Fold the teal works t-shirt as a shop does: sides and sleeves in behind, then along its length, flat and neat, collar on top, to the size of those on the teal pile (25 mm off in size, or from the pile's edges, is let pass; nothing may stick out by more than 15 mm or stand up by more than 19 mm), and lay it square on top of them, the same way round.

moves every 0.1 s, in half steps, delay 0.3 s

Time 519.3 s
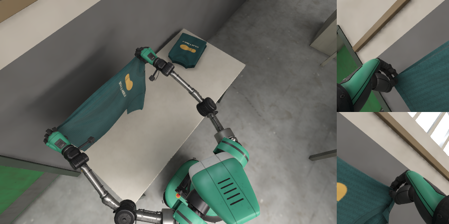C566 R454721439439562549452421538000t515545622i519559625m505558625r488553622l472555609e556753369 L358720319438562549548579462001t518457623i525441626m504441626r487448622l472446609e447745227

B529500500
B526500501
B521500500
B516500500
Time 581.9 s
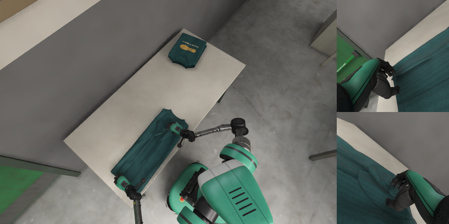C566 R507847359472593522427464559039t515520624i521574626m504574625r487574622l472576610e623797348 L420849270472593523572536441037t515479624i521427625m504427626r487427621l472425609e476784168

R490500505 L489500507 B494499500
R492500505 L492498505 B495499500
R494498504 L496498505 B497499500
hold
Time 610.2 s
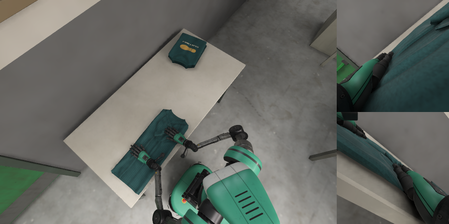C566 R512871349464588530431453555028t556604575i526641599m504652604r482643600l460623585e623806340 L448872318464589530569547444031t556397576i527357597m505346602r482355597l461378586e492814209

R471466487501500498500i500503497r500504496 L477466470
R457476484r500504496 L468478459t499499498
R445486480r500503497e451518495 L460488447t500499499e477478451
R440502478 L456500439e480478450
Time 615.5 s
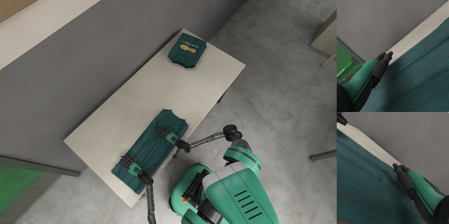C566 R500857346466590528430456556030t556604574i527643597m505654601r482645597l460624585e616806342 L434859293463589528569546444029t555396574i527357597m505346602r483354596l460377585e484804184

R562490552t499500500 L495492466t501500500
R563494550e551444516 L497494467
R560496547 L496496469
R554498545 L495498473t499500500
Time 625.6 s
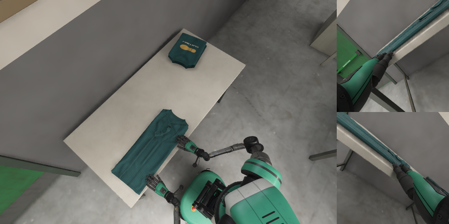C566 R534875331464589529431454556032t556604574i527645594m504656599r482647595l460623585e645809319 L481874261464589529570546445031t556396574i527355595m505345599r482354596l460377585e518810154

Ri500495506m500495506r501496504 Li500504505r500505506
R503514499r501495505l500499500 Lm500508509
R503516499m500494507 L503516499i500505506r500506506
Ri500494507 L503518497m501508509r500506507
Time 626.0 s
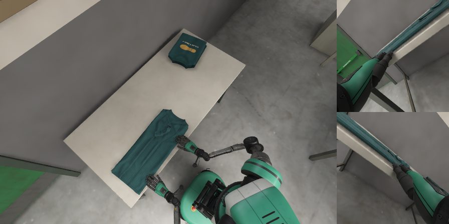C566 R534875331464588530431453556032t556604574i527645595m504655599r482647595l460623585e645809319 L481874261464588529569547445031t556396574i527355595m504345599r482354596l460377585e518810154

Rr500495506 Li500505506m501508510
Rm500493507 Lm501509510r501506507
Ri500493507m500493508 Li500506507
Ri500493507l500500501 Lm501508509r501507507
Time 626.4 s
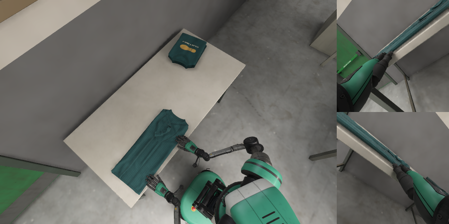C566 R534875332463588530431453555031t556604574i527645595m504655600r482646596l460623585e645809319 L481874261463588529569547445031t556396574i527355595m504345600r482354596l460377585e518810154

Ri500493507m500493508r501494506 Li500506507m501510510
R503512499i500493508 L503514499r501507507
R502492501 L502496501i500506507
R503472503r500495506 L503476503i501506506m501510510
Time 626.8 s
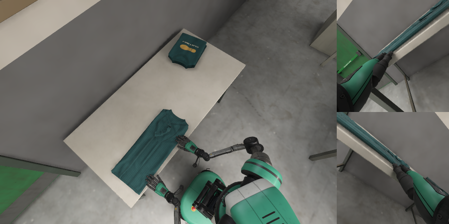C566 R534875332463588530432452555031t556604574i527644596m504654601r482646596l460623585e645809319 L481874261463588530569547445030t556396574i527356596m504345601r482354597l460377585e518810154

R505458508494500494500 L504464508r500505505
R509452516i500498502r500501500 L508458513496502494500i501502501m500505504r500502502
R516456525i500504496m500504496r500504496 L515460523i500496496m500499499r499496496
R524468534i500505494m500505494r500504495 L524468534i499495494m500493493r500494495
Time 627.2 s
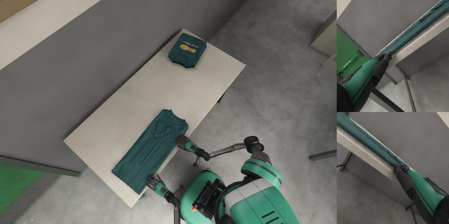C566 R535871332465589528431455556025t556604574i527639602m504649607r483641602l460623586e647806321 L481870262465589528570545445024t556396574i527361602m505352608r483360602l460377585e517808154

R532482546m500505495 L535480544i499495495m500493493r500495495e502520535
R537492556i500502497 L541490551m500494494e507526545
R540506559m500501499 L545502557r500498497e516532550
R540516555 L543516552r499498497e522534551
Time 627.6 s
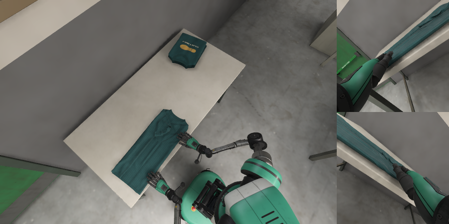C566 R539863338466590527430456557028t556604574i527642599m504652604r483644599l460623586e652799325 L485863267467590527570543443026t555396574i527358598m505351606r482356599l460377585e516810158

R530528536 L530526534e519526537
R515536516 L517534517
R505542504 L507542505
R502542501e488518491 L503544499r500497497
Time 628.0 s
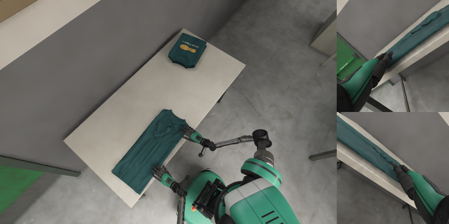C566 R547865350466590527430457557029t556604574i527643597m504653602r483645597l460623586e657794327 L494865278467590527570543443029t556396574i527356597m505347602r483357600l460377585e520816167

R501528498e491512495 L501528498
Lr500497496
Ri500500501 L501506498m499501501r500498497
Li500502502r500500499
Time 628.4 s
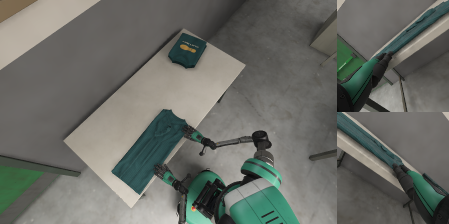C566 R548873351466590527430456557030t556604574i527643596m504654602r483645597l460623586e655797325 L496872280467590528570543444030t556396574i527355596m505346601r482355598l460377585e522818169

Lm499502502r500502501
R500504500i500498502r499499502 L501506498m499502503r500503503
R500508500i500499501 L501510498m499503503
R500510500i500498502m500498502 L501510498i501503503r500502503
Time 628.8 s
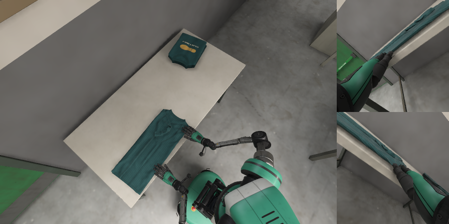C566 R548873351466590528430456557031t556604574i527645596m504654601r483645596l460623586e655798325 L496873280466590528570544444030t556396574i526355595m505345600r482353595l460377585e522818169

R502512501 L501512498m499504504
R502512501i500497503 L501514498i501503504r501503504
Rm500497504r500497503 Lm499504505
R500512500i500496504 L501514498i501504505r501504505
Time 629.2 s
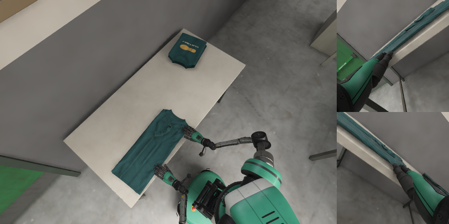C566 R548874351465589528431455556031t556604574i527645595m504655600r482646596l460623586e655798324 L496874280466590528570545444030t556396574i527355595m504345600r482354595l460377585e523819169

R500514500i500496505m500496505 L501514498m499505506
R503514499r500496504 Li501505506r500505505
R503514499i500495506r500496505 L501516498m499506507r500505506
R503516499m500495506r500495505 Li500506506r500505506
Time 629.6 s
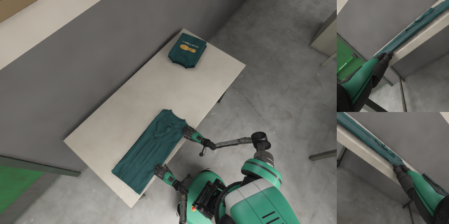C566 R548874351465589529431454556032t556604574i527645594m504655600r482646596l460623586e655799324 L496874280465589529569545444031t556396574i527355595m504345600r482353595l460377585e523819169

Ri500494507 L503516497r501506506
Rm501494506r500495506 Li501506506m499506507
R503516499i500493507m501494506r500495506 L503518497m499507507r501506506
R503518499m501493507 Li501506507
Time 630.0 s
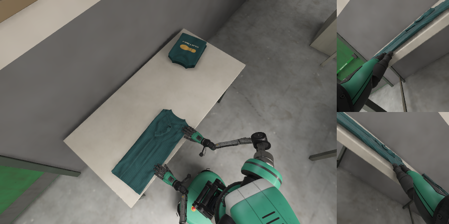C566 R548874351464589529431454556032t556604574i527645595m504655600r482646595l460623586e655799324 L495874280464589529569546444030t556396574i527356595m504345600r482354596l460377585e523819170

Ri500493508r500494506 Lm499507507r500506507
Rr500494506 Li501507507m499507508
Ri500493508r500494507 Lr500507508
Ri500492508m500493507 Li501507507
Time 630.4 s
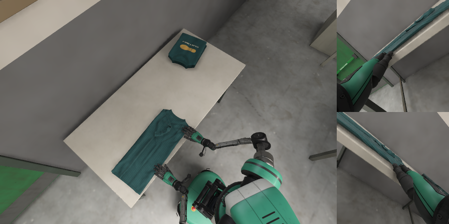C566 R548874351464588530431453556031t556604574i527645595m504654600r482646596l460623586e655800323 L495874280464589529569546444030t556396574i527356595m504346600r482354596l460377585e523819170

Li501507508m499508508
Rm500493507
Ri499492508m500494507 L503502499
Rr500494506 L502482501494500494500
Ri499492509 L504466508r501506506
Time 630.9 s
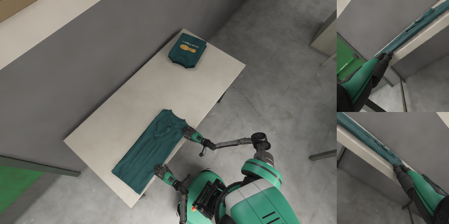C566 R548874351464588530431453555030t556604574i527644596m504653601r482645597l460623586e655800323 L496874280464588530569547445029t556396574i527356596m504346601r482355597l460377585e523819170

Rm500493507 L505458515m500503504r501503503
L513460524i500498498m501497498r500497497
L522468533i499495494m501494494r500495495
Ri500492508 L531478545500500500500i499494494r499495494e507512541
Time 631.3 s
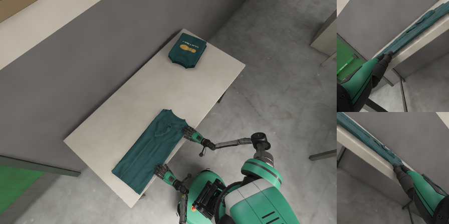C566 R548874351463588530432453555030t556604574i527644596m504654602r482645597l460623586e655800323 L496869280466590528570544444023t556396574i527362603m503353608r483361603l460377585e522818170

L539488552m500497496e511514551
Rm501494507 L542502555
L542514555
Ri500492508 L532526541i500500499
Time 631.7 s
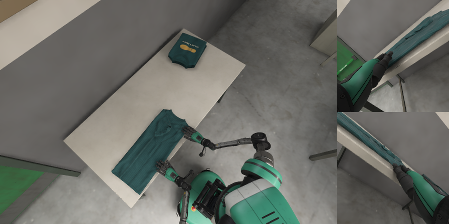C566 R548874351463588530432453555030t556604574i526644597m504653602r482645597l460623586e655800323 L502863288466590528570544444028t556396574i527357598m504348603r482356598l460377585e523821177

L517534523i500499499
L508542507i500500499
L502546501
L500534500i500501501
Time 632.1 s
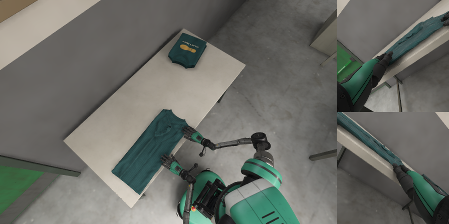C566 R548874351463588530432452555030t556604574i527644597m504653602r482645598l460623586e655800323 L509866297466590527570544444029t556396574i527357597m504347602r482356597l460377585e529823186

hold
hold
hold
Rm500494506r501495506 Lr501501502
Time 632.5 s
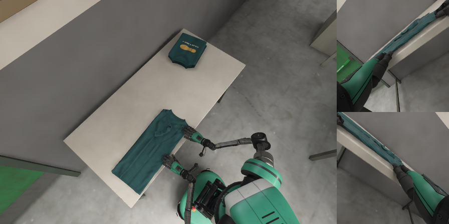C566 R548874351463588530432452555030t556604574i527644597m504653602r482645598l460623586e655800323 L510873298466590528570544444030t556396574i527356596m504346601r482355596l460377585e530824187

L500508500m500501502
L500512500i500502502
Ri500491509 L499512502m500502503
L499512502i500503503m500502502r501502503
L497512501m500501501r501503504
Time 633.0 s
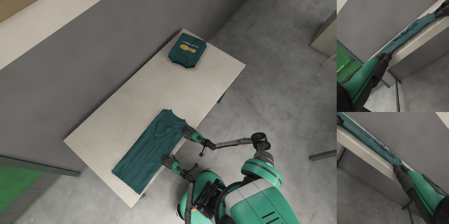C566 R548874351463588530432452555030t556604574i527644597m504653602r482645598l460623586e655800323 L510873298465589528570545444031t556396574i527355595m504345600r482354596l460377585e531824187

Rr500495505 L498514499i500503504
Rm500495506 L498516499i500504504m501501501
Li500504505
L500516500m501502501r501504504
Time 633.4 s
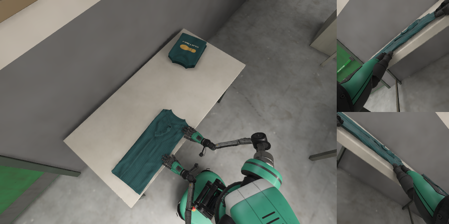C566 R548874351463588530432453556030t556604574i527643597m504653602r483645598l460623586e655800323 L510874298464589529569546445030t556396574i526355595m504345600r482353596l460377585e531824187

Lm501502500r501504505
L500518500i501505506r501505505
Lm501502500
Rm500494505 Li501506507m500504503r501506506
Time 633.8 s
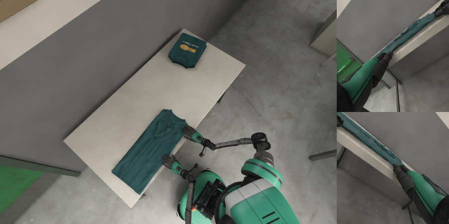C566 R548874351463588530432453556030t556604574i527644597m504654602r482645598l460623586e655800323 L510874298464588529569547445031t556396574i526355595m504345600r482353595l460377585e531825187

Li501507507m500505504r501507507
Li501507508m500505505r501507508
Li501508508r501507508
Ri499491509 L501518498m500505506r501507509l501500501
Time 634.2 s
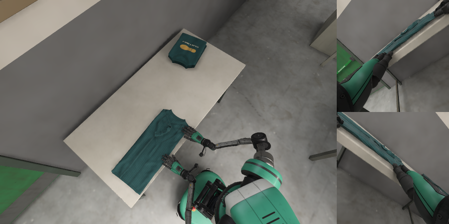C566 R548874351463588530432453556030t556604574i527644597m504653602r482645598l460623586e655800323 L510874298464588530569547445031t556396574i527354594m505345598r482353595l460377585e531825187

Li501508508m500505507r501508509
Rm500495506r500495505
Li501508509m500506508l500499499
R503518497 L501516498m500505507r501509509l499499498
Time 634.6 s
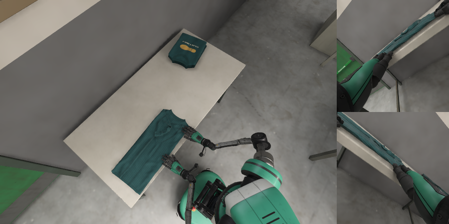C566 R548874351463588530432453555030t556604574i527644597m504653602r482645598l460623586e655800323 L510874298463588530569547445030t556396574i527356595m505346600r482354596l461377585e531825187

R503504499 L501502498
R503488499492498493500i500491509 L499484497
R502472501r501496504 L496466499l500499499
R502458501i500495505m501498502r501498502 L494454500i500504504m499501502r500504504
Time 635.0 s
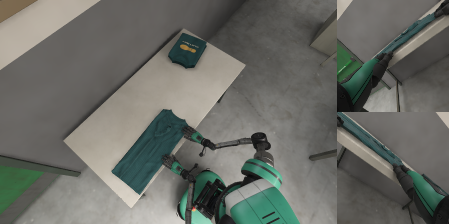C566 R548873351464588530431453556029t556604574i526643598m504652603r482644598l460623586e655799324 L510873298463588530569547445028t556396574i527357598m505347603r483356598l460377586e531825187

R500448500i500498502m500502498r500502498 L490452498i500499499m499498498r499498499
R500446500499498497500i500505495m500504495r500504496 L488458493i499495494m500496496r499494494l500499498
R501448504497498497500i500507493m500504495 L472466488498500499500i499494493r499494494e477488487
R504450506496500494500i500507493 L457472483m500498497r500496495e468484482
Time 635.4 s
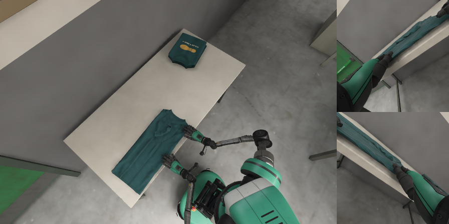C566 R548866351466590527430456556024t556604574i526636605m505649607r483641602l460623586e658793327 L509865298466590528570544444024t556396574i527363604m504350606r483361604l460377585e529824186

R506450506496500494500r500501499 L439478476498500499500m500498497l500499499
R506452506496500494500 L426480469499500497500
R507452509494500494500 L419484466m500497497
R509452512495500492500 L417488466l499499498
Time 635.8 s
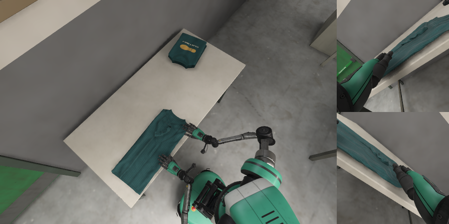C566 R549855352468592524428460557029t556604574i526643597m505653602r483644598l460623586e660785330 L500859294466590527570543443028t556396574i527357597m504348604r482356598l461378587e523821181

R507450511495500492500 L420494469498500499500l499499498e466472471
R505450510495500492500 L425498471m500499498e468472476
R505450510494500494500 L431502473m500500499l500499499e476476479
R505450510494500494500 L435504474m500501501e479480482
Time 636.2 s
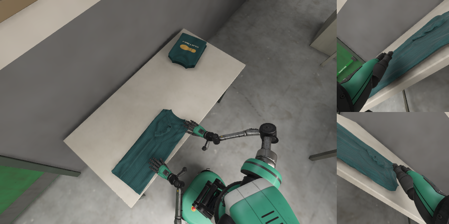C566 R551843354474594520426467559030t556604574i526643597m505653602r483645598l460623586e662777332 L481856286468591526570542442029t556396574i527357597m504346601r482355597l460378586e516815174

R504452512494500494500 L437504475m500501501l500498498
R502456511496500494500 L440504476499500497500l500498498
R502458513496500494500 L445504480
R502462511496500494500 L449506482
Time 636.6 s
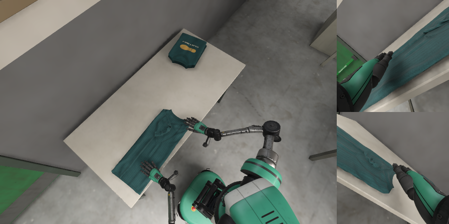C566 R552833356479596516425473560030t556604574i526643597m505653602r483645598l460623586e663771333 L468857281468591526571541442029t556396574i527357597m504347602r482355597l460377585e511811170

R502466511498500495500 L455510484
R501472509497500497500 L462508486l500501501
R501484504 L477504492
hold
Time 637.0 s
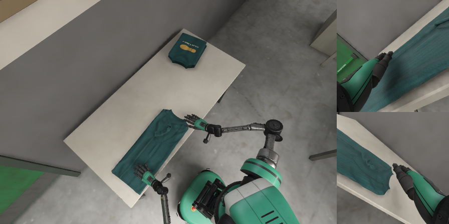C566 R552826358482597514424477561030t556604574i526643597m505653602r483645598l460623586e663767334 L458858278469591526571540442029t556396574i527357597m504347602r482355597l460376584e509808168

R500498500
hold
R500500500
hold
hold
